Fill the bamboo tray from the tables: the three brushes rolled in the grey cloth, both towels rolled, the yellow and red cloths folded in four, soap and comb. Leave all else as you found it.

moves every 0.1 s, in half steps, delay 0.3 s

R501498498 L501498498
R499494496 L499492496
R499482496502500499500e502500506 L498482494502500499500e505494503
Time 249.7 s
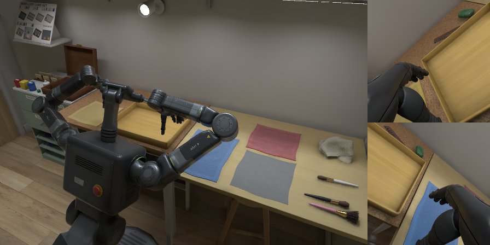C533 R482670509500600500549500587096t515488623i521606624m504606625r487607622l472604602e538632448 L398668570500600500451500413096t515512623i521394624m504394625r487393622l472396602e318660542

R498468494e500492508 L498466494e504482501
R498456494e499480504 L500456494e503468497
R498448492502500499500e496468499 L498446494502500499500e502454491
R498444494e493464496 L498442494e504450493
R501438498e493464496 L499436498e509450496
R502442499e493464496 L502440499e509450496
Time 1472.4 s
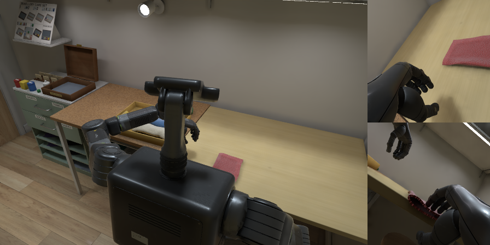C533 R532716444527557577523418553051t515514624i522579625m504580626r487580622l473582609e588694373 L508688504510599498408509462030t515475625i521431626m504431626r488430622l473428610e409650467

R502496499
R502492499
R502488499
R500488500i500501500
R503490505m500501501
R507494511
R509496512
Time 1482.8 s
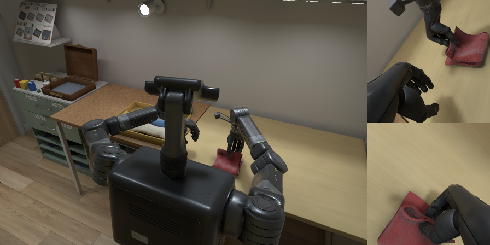C533 R555701493475586456534550580002t515529624i520546624m504546625r487547622l473549609e573653417 L508688504510599498408509462030t515475625i521431626m504431626r488430622l473428610e409650466

hold
hold
hold
hold
hold
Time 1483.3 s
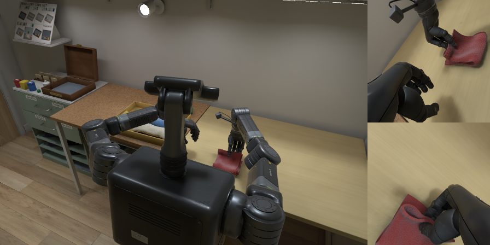C533 R556703495474584452533554577002t515529624i520546624m504546625r487547622l473549609e568649421 L507688504510599498408509462030t515475625i521431626m504431626r488430622l473428610e409650466

R500496494
hold
hold
hold
hold
R499502498
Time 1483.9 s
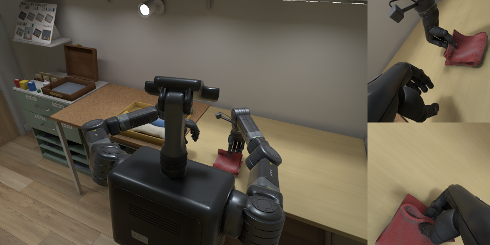C533 R556703495474584452533554577002t515529624i520546624m504546625r487547622l473549609e569649420 L508688504510599498408509462030t515475625i521431626m504431626r488430622l473428610e409650466

R500508500502500499500
R500510500
R501510498502500499500e500496500
Re502494501
R501500498
hold
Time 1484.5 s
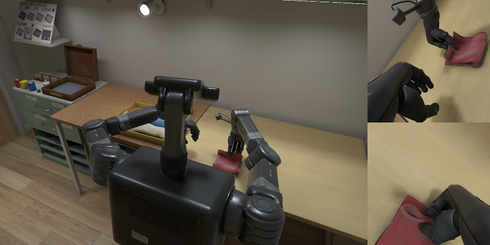C533 R556705496474584453533554578002t515529624i520546624m504546625r487547622l473549609e568650420 L508688504510599498408509462030t515475625i521431626m504431626r488430622l473428610e409650466

hold
hold
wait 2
R501496496511500495500t501512497i500496498m500500499r500503500l499503501
R498494492522500490500t500501499i501511502m499514501r499512501l497511502
R499492490528500489500t500489500i501527502m499529503r498528501l498524501
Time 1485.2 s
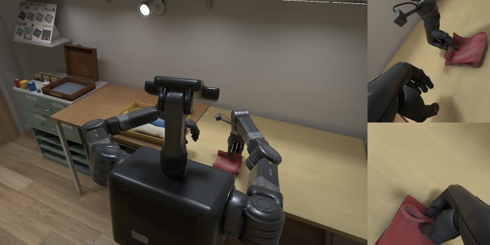C533 R556706496474585453533553578002t515529624i520546624m504546625r487547622l473549609e569649420 L508688504510599498408509462030t515475625i521431626m504431626r488430622l473428610e409650466

R497492490528500489500t500484501i501530501m500529502r499529500l501530499
R498494492528500489500i500522499m501518499r501521499
R496496493528500489500i500511499m501510498r502510499l502510499
R499494496529500491500l501503499
R499496498527500491500m500503500
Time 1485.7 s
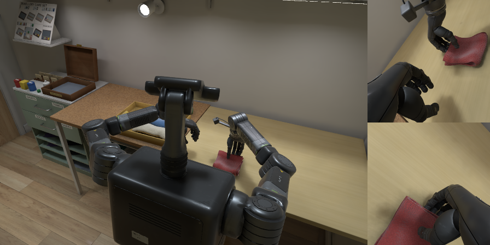C533 R556705495483595472537532587043t515517625i521575626m504575627r486576622l472579610e582656412 L508688504510599498408509462030t515475625i521431626m504431626r488430622l473428610e409650466

R502494499527500491500
R502496499526500489500l500501500
R502496499526500489500
R502496499524500490500e516510483
R502496499525500492500
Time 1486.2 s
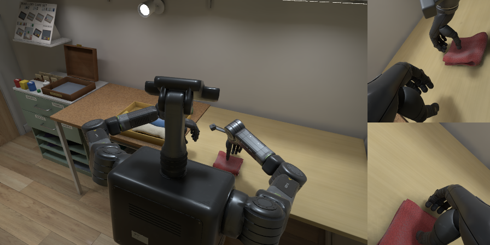C533 R556704496492600495539508592050t515514625i521579625m504579625r488580622l473582609e589661406 L508688504510599498408509462030t515475625i521431626m504431626r488430622l473428610e409650466

R502496499527500491500
R500496500523500492500
R500494500519500493500
R501494502515500494500
R502494501515500494500
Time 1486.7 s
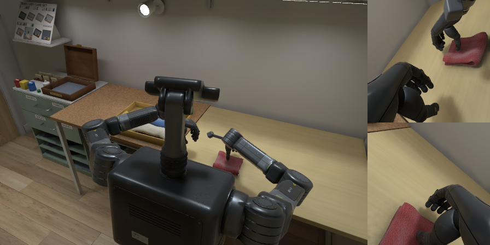C533 R557704497500599515539487591050t515514625i521579625m504579625r488580622l473582609e592664402 L508688504510599498408509462030t515475625i521431626m504431626r488430622l473428610e409650466

R502494501517500494500
R504494499515502494500
R502496499509500496500
hold
hold
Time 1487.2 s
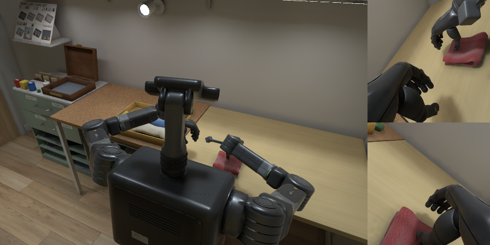C533 R557703499506596528538472588050t515514625i521579625m504579625r488580622l473582609e593666399 L508688504510599498408509462030t515475625i521431626m504431626r488430622l473428610e409650466

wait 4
R502496499
hold
hold
hold
R497494488497502503500e503490503
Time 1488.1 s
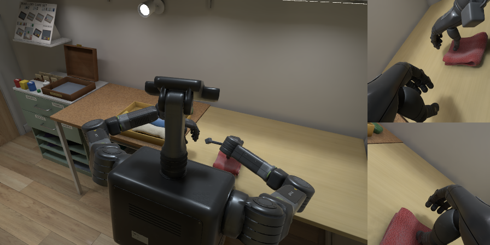C533 R557703499507595530537469588050t515514625i521579625m504579625r488580622l473582609e593667399 L508688504510599498408509462030t515475625i521431626m504431626r488430622l473428610e409650466

R493490481491502504500
R492486475487500505500
R490488476485498506500
R490486476485500506500
R490486476485500506500
R490486476485500506500
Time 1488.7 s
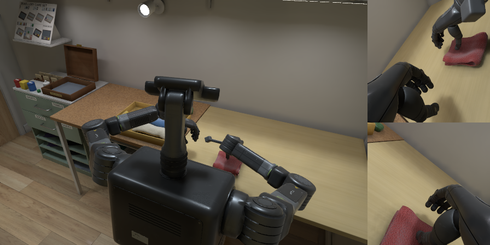C533 R556701496504597524538476589050t515514625i521579625m504579625r488580622l473582609e594665399 L508688504510599498408509462030t515475625i521431626m504431626r488430622l473428610e409650466

R492488475485500506500
R492488475487500505500
R492488475487500505500
R490486476485500506500
R490486478487500505500
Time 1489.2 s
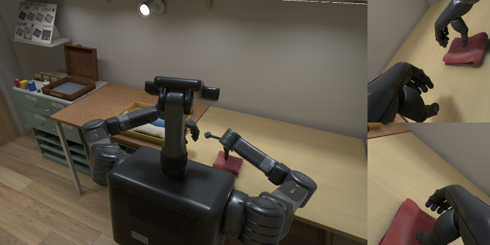C533 R553699490500599513539488591050t515514625i521579625m504579625r488580622l473582609e594663400 L508688504510599498408509462030t515475625i521431626m504431626r488430622l473428610e409650466

R494490485491500504500
hold
hold
hold
hold
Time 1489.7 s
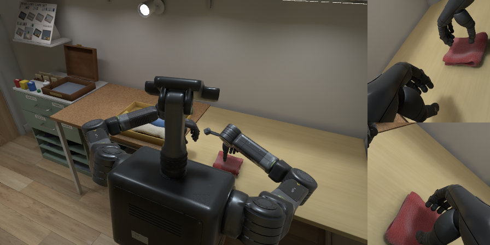C533 R550696485495600503539500592050t515514625i521579625m504579625r488580622l473582609e594661401 L508688504510599498408509462030t515475625i521431626m504431626r488430622l473428610e409650466

hold
R499500488494500502500t500495500i500506500m500505500r500506500l500505500
R496502478489500505500t500494500m500506500l500504500
R495504472485500506500
R495504472483500506500l500502500
R495504472483500506500
R495504474483500506500e502494501
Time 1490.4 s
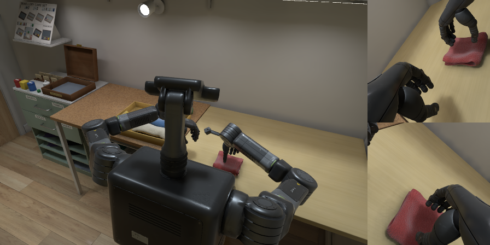C533 R550697483493600498539504592057t515511625i521583626m504583626r488584622l473586609e594661401 L508688504510599498408509462030t515475625i521431626m504431626r488430622l473428610e409650466

R495504474484500508500
R495504474485500506500
R497508480489500505500
R497512488
R498514494496500501500
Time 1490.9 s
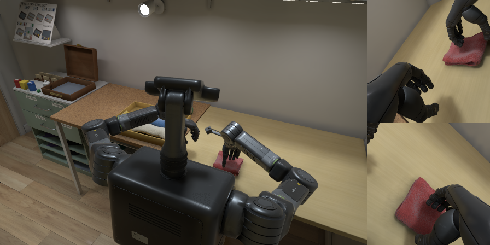C533 R548698476487598483539521590062t515508625i521585625m504585625r488586622l472588609e595661401 L508688504510599498408509462030t515475625i521431626m504431626r488430622l473428610e409650466

R498512494
R498512494498500501500
R500512494499500502500
R500512494
R500512492498500501500
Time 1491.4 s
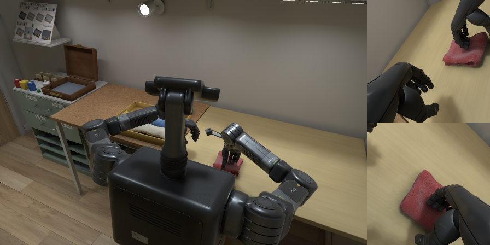C533 R547701474485597478538526589062t515508625i521585625m504585625r488586622l472588609e594662401 L508688504510599498408509462030t515475625i521431626m504431626r488430622l473428610e409650466

R495508487
R491504480500500500500
R489500474502500499500
R488500470502500499500
R488500470502500499500r500500499
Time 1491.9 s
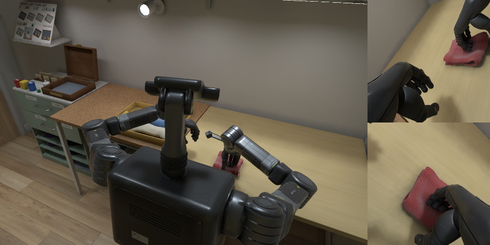C533 R547704472485596477538527588062t515508625i521585625m504586625r488586622l472588609e594664400 L508688504510599498408509462030t515475625i521431626m504431626r488430622l473428610e409650466

R489502472502500499500
R489502474502500499500
R489502472502500499500
R489500472502500499500r499500500
R489500472502500499500m499499500
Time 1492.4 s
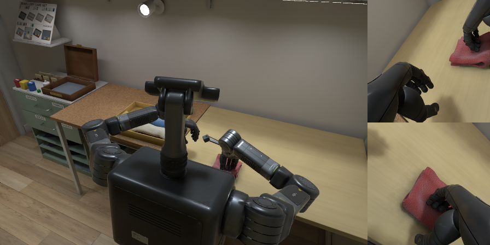C533 R543705466485597480539524589062t515508625i521585625m504586625r488586621l472588609e596666397 L508688504510599498408509462030t515475625i521431626m504431626r488430622l473428610e409650466

R487500472502500499500
R487500472502500499500r500501501e504500493
R489500472502500499500
R491500473504500499500
R490504476507500496500m500499500
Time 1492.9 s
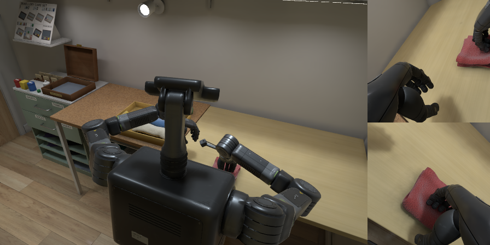C533 R541705461486597482539522589062t515508625i521585625m504586625r487586621l472588609e596668395 L508688504510599498408509462030t515475625i521431626m504431626r488430622l473428610e409650466

R491504480513498495500
R491506480517500494500m501499500r501499500
R493506479519500493500
R493506479519500493500
R493506479519500493500
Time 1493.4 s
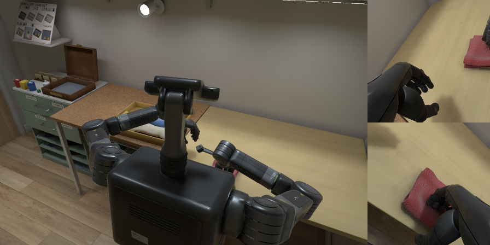C533 R538705455489599488539516591062t515508625i521585625m503585625r487587622l472588609e597669393 L508688504510599498408509462030t515475625i521431626m504431626r488430622l473428610e409649466

R491508480519500493500
R491508480519500493500
R493508481518500491500r500499500
R493506481518500491500
R493508481522500490500e498510492
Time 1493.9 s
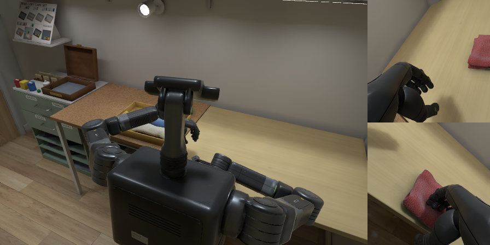C533 R536707451496600505540497592062t515508625i521586625m504585625r488586622l472588609e597673389 L508688504510599498408509462030t515475625i521431626m504431626r488430622l473428610e409649466

R494510483527500491500r499499499e498512492
R494510485528500489500
R494512485528500489500i500499500
R494510485528500489500r500499500
R494512485530500488500
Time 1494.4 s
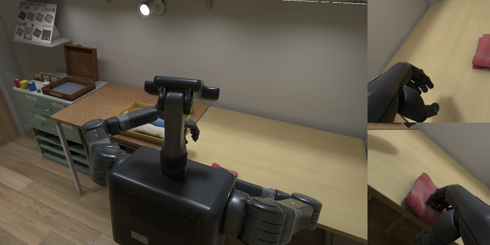C533 R534709448505597524538476589062t515508625i521586625m504585625r488586621l472588609e597676387 L508688504510599498408509462030t515475625i521431626m504431626r488430622l473428610e409650466

R494512485530500488500
R494512485530500488500r500500501
R495512487528500489500i500498500
R495512487530500488500m499500500
R495512487530500488500e485532473
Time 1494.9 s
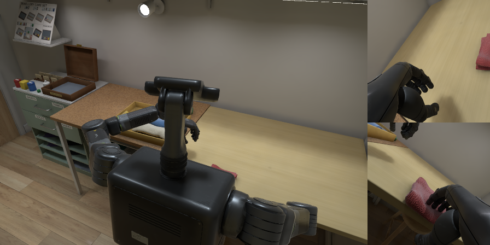C533 R533712446514588545535453581062t515508625i521586625m504585625r487585621l472588609e595681384 L508688504510599498408509462030t515475625i521431626m504431626r488430622l473428610e409650466

R495512487528500489500e485538465
R497508490517500494500e489526472
Rr501500499
R499500498502500499500
hold
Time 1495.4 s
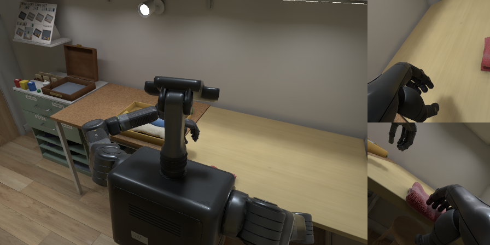C533 R532714444522573565529432567063t515508625i521585625m503586625r487586622l472588609e591688379 L508688504510599498408509462030t515475625i521431626m504431626r488430622l473428610e409650466

Rm500499500
Rr500499500
R502498499502500499500t500504500i500494500m501495500r500495500l500495500
R502498501504500499500i500495500e499506490
R503498503507500496500i500495500m500495500r499495500l500495500e498510484
R502498501507500496500t500503500i500495500m500495500r499495500l500496500e497512482
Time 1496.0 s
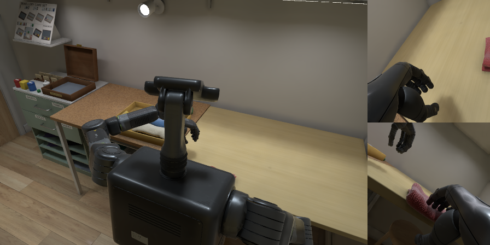C533 R532714444523571567528429565063t515508625i521586625m503586625r488586621l472588609e590689378 L508688504510599498408509462030t515475625i521431626m504431626r488430622l473428610e409650466

R503498503509500496500t500504500i500495500m500495500r500495500l500495500e499510488
R503498503510500497500i500495500m500495500r500495500l500495500
R503500503508500498500t500504500i500495500m500495500r500495500l500495500
R503500503508500498500t500504500i500495500m500495500r500495500l500495500
R503498503507500496500t500504500i500495500m500495500r500495500l500495500
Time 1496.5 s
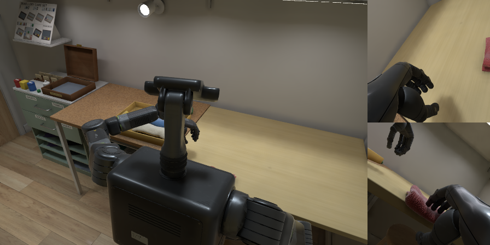C533 R532714445525566571526425560050t515514625i521579625m504579625r487579621l473579609e590691375 L508688504510599498408509462030t515475625i521431626m504431626r488430622l473428610e409650466

R502496501t500505500i500495500m500495500r500495500l500495500
R502496501502500499500t500505500i500495500m500495500r500495500l500495500
R502496501t499505500i500494500m500494500r500495500l500495500
R502496501502500499500t499505500i500494500m500494500r500495500l500495500
R502496501502500499500t500505500i500494500m500494500r500495500l500495500
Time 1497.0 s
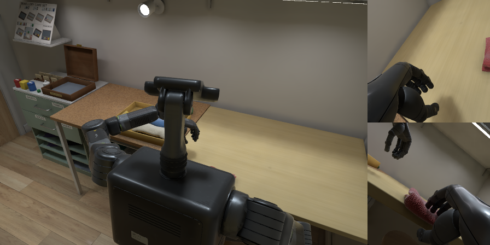C533 R533713446527561575524421556039t516520625i521574626m504573626r487573621l473572609e590691375 L508688504510599498408509462030t515475625i521431626m504431626r488430622l473428610e409650466

R502496501502500499500t500506500i500493500m500494500r500495500l500495500
R502496501502500499500t500506499i500493499m500493499r500495500l500495500
R502496501t500506499i500492499m500493499r500495500l500495500
R502496499502500499500t500505500i500492499m500493499r500494500l500495500
R502496499m500493499r500494500
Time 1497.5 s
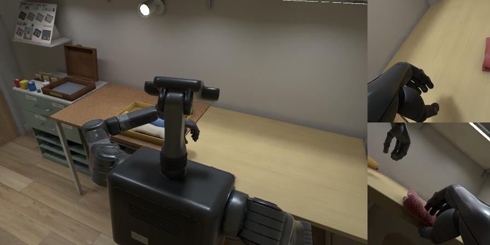C533 R533712447527560576524420555025t515527625i521567626m504567626r487567622l473564609e590691375 L508688504510599498408509462030t515475625i521431626m504431626r488430622l473428610e409650467

R502496499t500504500i500493499m500493499r500494500
R502496499498500501500t500506499i500493499r500494499
R501496498t500505499i500496499m501497499l500499500
R501496498t500507498i499495498m501497498r500494499l500497500
R501494498499500502500t501512496i499491497m501495498r501494499l500496500
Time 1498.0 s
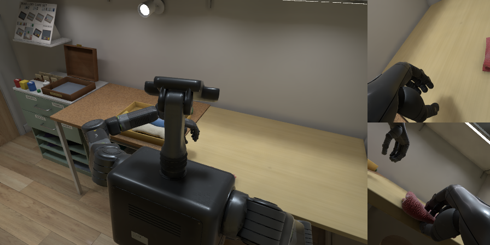C533 R533711447527558577523419554015t515531625i521562626m503561626r487561622l472559609e590691376 L508688504510599498408509462030t515475625i521431626m504431626r488430622l473428610e409650467

R502494499t501516495i499489497m500494498
R502494499498500501500
R502494499t501513496
R502494499498500501500
R502494499
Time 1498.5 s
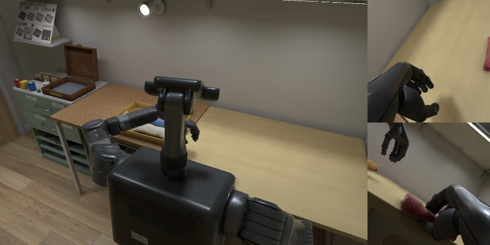C533 R534710448526560576524420555009t515536624i521560626m504559626r487556622l472555609e591690376 L508688504510599498408509462030t515475625i521431626m504431626r488430622l473428610e409650467

R502494499t502513496r500497500
R502494499
R502492499499500502500
Rm501494498r500497499
hold
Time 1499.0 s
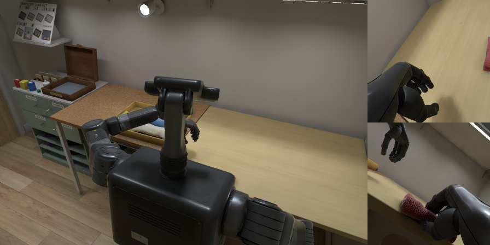C533 R534709448526561575524421556008t515536624i521560626m504559626r488555622l473554609e591690376 L508688504510599498408509462030t515475625i521431626m504431626r488430622l473428610e409650467

Rl500499500
Rt501514496i500490497
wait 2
Rt501514495i499489496r501497499
Rl500499500
Rt501513496
Rr500497499
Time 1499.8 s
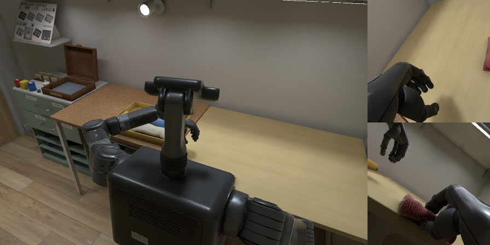C533 R534708448526562575524421557008t515536624i521560626m504558626r487554623l473553609e591690376 L508688504510599498408509462030t515475625i521431626m504431626r488430622l473428610e409650466

Rt501514495
Rm500494497
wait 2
R502492499 L498494499
R502484501 L493490498
R503480503e503490512 L491488498
R503480503 L491488496
R503480503 L491490498
R505480505 L491490498
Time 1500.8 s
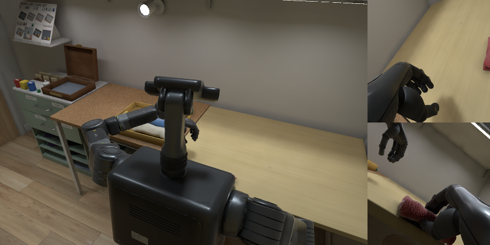C533 R534707448526562575524421557008t515536624i521560626m504558626r487553623l473553609e592689376 L507687504510599498408509462030t515475625i521431626m504431626r488430622l473428610e408649466

R506476509498502501500 L490490501
R508472514 L490490501
R506468517496502501500 L490492501
R507466519496500501500 L490494501
R506466517496500501500e505482519 L488492501
